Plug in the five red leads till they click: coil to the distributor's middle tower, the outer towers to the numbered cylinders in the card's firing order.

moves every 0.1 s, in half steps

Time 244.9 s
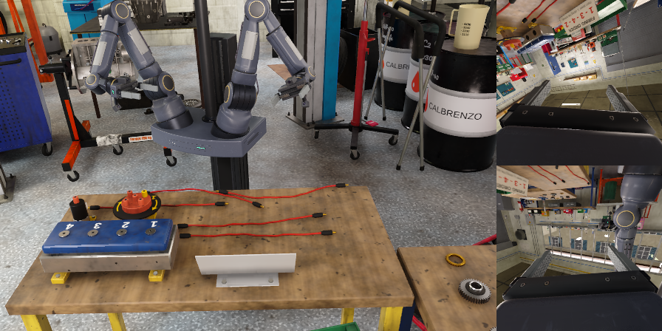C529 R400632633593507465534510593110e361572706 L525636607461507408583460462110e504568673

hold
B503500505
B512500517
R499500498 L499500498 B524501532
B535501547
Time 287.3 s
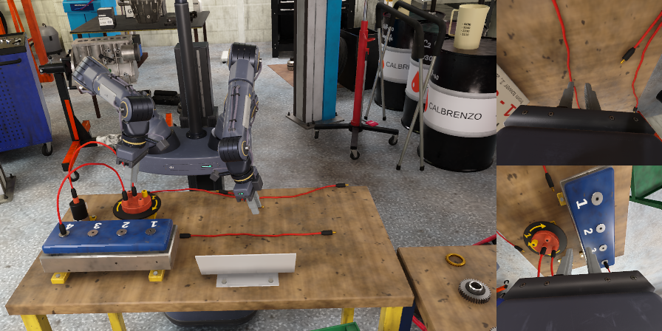C529 R408661514473596496481490402024e374596577 L500694524529595508524485596020e491590581

R562566520509492531500 L615514491487486469500
R562566518509492531500 L614512492487486469500
R562566518509492531500 L614512492486486467500
R560568519509492531500 L607512492487488469500
R558574519508492529500 L606510490488488470500e485536469
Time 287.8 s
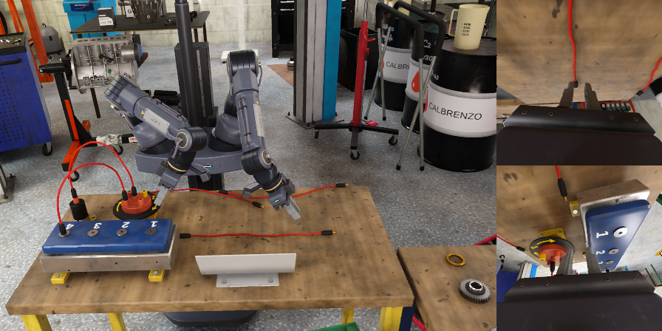C529 R425680519446584501491495401024e399611568 L531698521554584502508492599020e490595576

R550578516507492527500 L596510492489488474500
R545580514507494523500 L584512493490490476500
R535576511505494517500 L563516495492492480500
R524566510503496512500 L545518499494496485500
R511546506503498507500 L523516499497498493500
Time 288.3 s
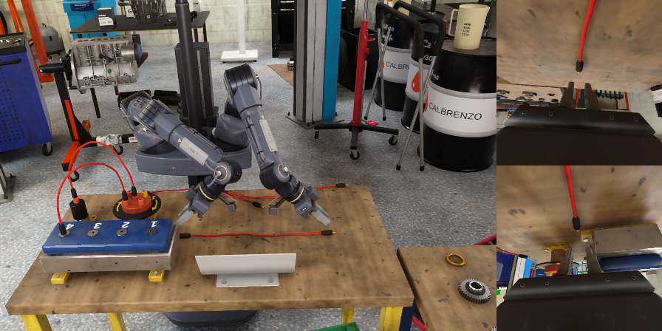C529 R436700522430571502497500400024e420631567 L551702519569572501499500600020e488604569

R503526503 L510512502498498496500
R499510503 L501506502
hold
hold
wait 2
L497498503
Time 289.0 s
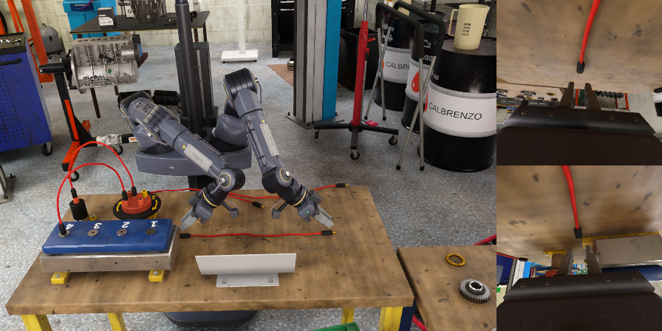C529 R437704522429571502497500400024e422634568 L553704518571571501498501600020e487607568

R494500502 L494496502
L494496500
hold
R498498501
hold
L499498503500500500504
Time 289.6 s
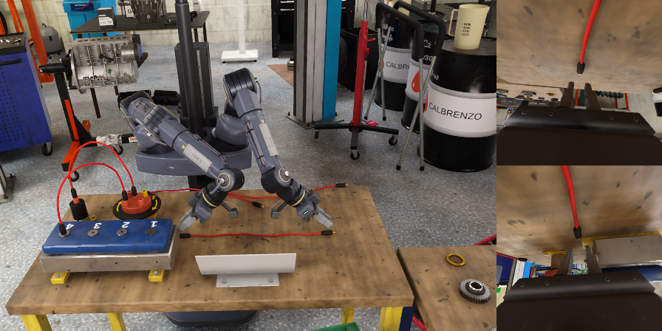C529 R436704522429571502497500400024e421634568 L552704518571571501498501600020e487607568

R499510503 L499508503
R499524503498498501500 L499522503502500499500
R498536501 L499534503
R498540501 L499538503
R496532502e501528497 L499530503
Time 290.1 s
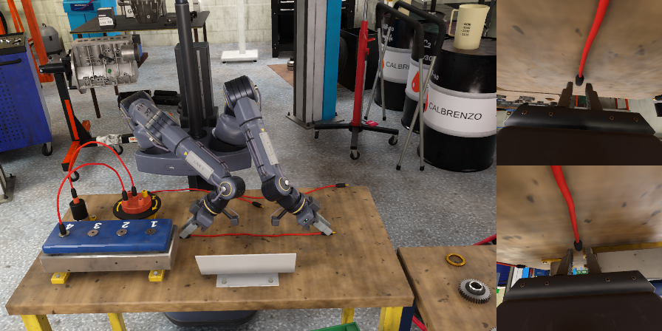C529 R436712522429570501498500400024e423639567 L552712518571571502498499600024e487612565

R499520503499498498500e493520494 L499518503
R499508503e497508497 L499506503
L497502503
hold
L498498501
R499500503500500500476 L498498501500500500476
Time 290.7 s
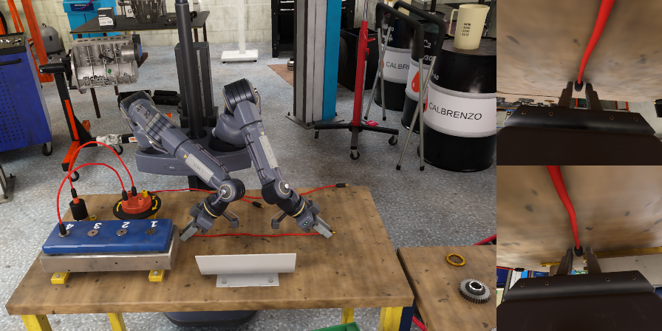C529 R436714522429571500499500400024e422641567 L552714519571571502498500600024e487614564

hold
hold
hold
hold
hold
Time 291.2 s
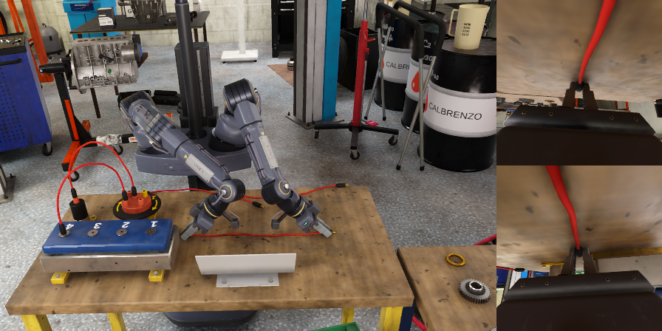C529 R436714522429571500499500400013e422641567 L552714518571571502498500600014e487614564

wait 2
R499488503 L497488503
R499476503497502499500 L495480504
R501460502494506496500 L494468502498500505500
R503448503491510493500 L494464502498498510500
R502436504484516492500 L496464502496496517500
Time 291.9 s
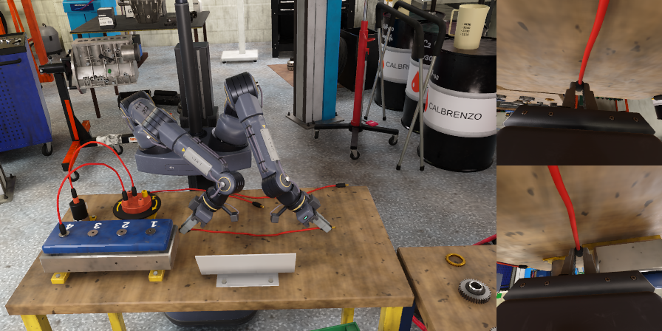C529 R437707522431572500495496400013e421634567 L552708519568573502497500600013e489608567

R500432504478522490500 L496468502496496521500
R497432503477524486500 L489470500495496524500
R493436505476524484500 L478474498495496524500
R488442507474526485500 L453474496495496524500
R483448511475526487500e455448506 L428474493495496524500
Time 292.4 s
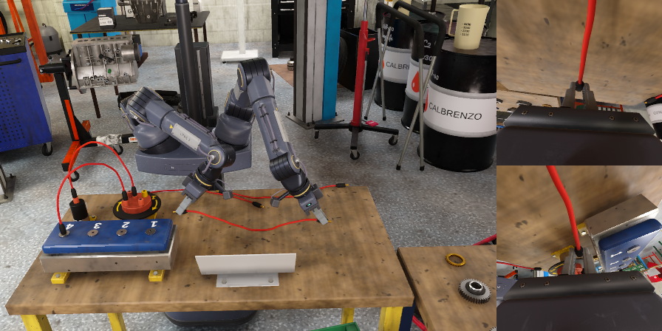C529 R436690522440580497472476407013e411617569 L547701518551586500493504600013e499599574

R479462513477526486500 L407474489495496524500
R478474514474524485500 L392476486495496524500
R476482514475524487500 L386476487496494526500
R476486514477524486500 L388474486496494526500
R475488513476526484500 L388474486496496526500
